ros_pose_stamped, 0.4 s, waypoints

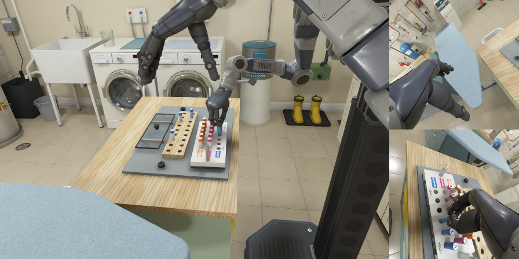R 385 -126 104, 0 0 -100, 61 79 0, 7, tips 15 36 125, 24 57 125, 6 60 126, -10 42 56, -22 42 51. L 420 362 471, 0 0 -100, -100 0 0, 96, tips 15 12 123, 21 -106 124, 4 -106 125, -13 -107 122, -28 -104 102. Base. Camera 321 816 627, 15 -85 -50, -99 -15 -5
right_pose: {position: {x: 0.3847, y: -0.1259, z: 0.1042}, orientation: {x: 0.323, y: 0.946, z: 0.001, w: 0.001}}
right_gripper: {position: 0.0069}
right_thumb: {thumb_x: 0.0152, thumb_y: 0.0364, thumb_z: 0.1248}
right_index: {index_x: 0.0243, index_y: 0.0570, index_z: 0.1248}
right_middle: {middle_x: 0.0057, middle_y: 0.0596, middle_z: 0.1260}
right_ring: {ring_x: -0.0104, ring_y: 0.0420, ring_z: 0.0559}
right_little: {little_x: -0.0221, little_y: 0.0421, little_z: 0.0508}
left_pose: {position: {x: 0.4202, y: 0.3617, z: 0.4712}, orientation: {x: 0.707, y: -0.707, z: 0.000, w: 0.002}}
left_gripper: {position: 0.0960}
left_thumb: {thumb_x: 0.0151, thumb_y: 0.0120, thumb_z: 0.1231}
left_index: {index_x: 0.0211, index_y: -0.1057, index_z: 0.1242}
left_middle: {middle_x: 0.0040, middle_y: -0.1062, middle_z: 0.1253}
left_ring: {ring_x: -0.0125, ring_y: -0.1069, ring_z: 0.1215}
left_little: {little_x: -0.0281, little_y: -0.1044, little_z: 0.1022}
base: {forward: 0.0000, left: 0.0000, turn_left: 0.000}

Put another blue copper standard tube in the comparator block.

right_pose: {position: {x: 0.3833, y: -0.1258, z: 0.1001}, orientation: {x: 0.323, y: 0.946, z: 0.001, w: 0.002}}
right_gripper: {position: 0.0000}
right_thumb: {thumb_x: 0.0161, thumb_y: 0.0486, thumb_z: 0.1208}
right_index: {index_x: 0.0231, index_y: 0.0524, index_z: 0.1231}
right_middle: {middle_x: 0.0056, middle_y: 0.0513, middle_z: 0.1225}
right_ring: {ring_x: -0.0106, ring_y: 0.0422, ring_z: 0.0558}
right_little: {little_x: -0.0214, little_y: 0.0413, little_z: 0.0514}
left_pose: {position: {x: 0.4198, y: 0.3617, z: 0.4713}, orientation: {x: 0.707, y: -0.707, z: 0.000, w: 0.001}}
base: {forward: 0.0001, left: 0.0000, turn_left: 0.000}
